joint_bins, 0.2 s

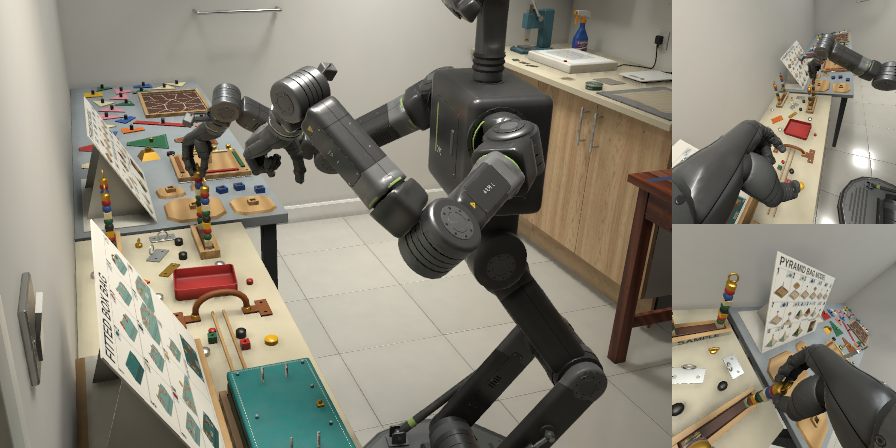R joints 52 23 -18 77 2 -100 50, 608 -366 182, 1 0 -100, 65 -76 0, 13, tips 14 33 124, 24 60 125, 6 61 125, -10 42 57, -22 41 51. L joints 74 52 -39 99 103 -91 15, 431 203 374, -27 -28 -92, -76 65 3, 29, tips 15 -16 124, 15 -78 125, 6 -44 74, -10 -41 66, -22 -39 59. Torso joints 345. Base. Camera 524 1438 826, -14 -90 -41, -99 15 1

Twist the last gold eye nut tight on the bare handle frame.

147 109 127 89 94 105 182 0 128 128 128 128 128 128 128 128 128 128 128 128 128 128 128 128 128 128 128 128 128 128 78 128 128 128 128 128 128 128 128 128 128 128 128 128 128 128 128 128 128 128
